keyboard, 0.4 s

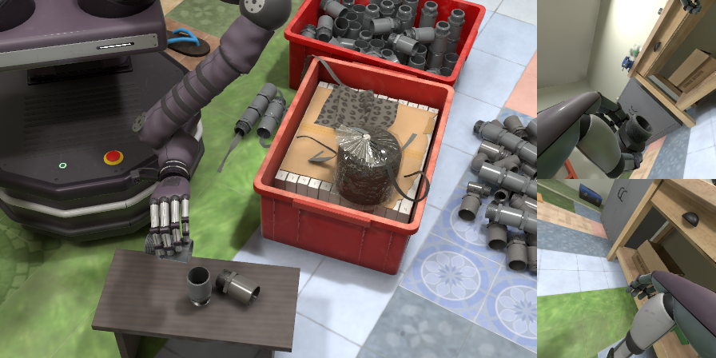R -693 936 617, 0 100 0, 23 0 -97, 114, tips 15 -24 137, 21 109 141, 4 109 141, -13 110 136, -28 111 118. L -178 1114 811, 12 57 -81, 9 81 58, 35, tips 16 -14 139, 22 -63 140, 4 -66 141, -12 -67 136, -27 -60 121. Camera 1496, 1 74 67, 100 -2 0

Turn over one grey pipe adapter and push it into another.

L> d11 f1 w1 e3 l16 x15
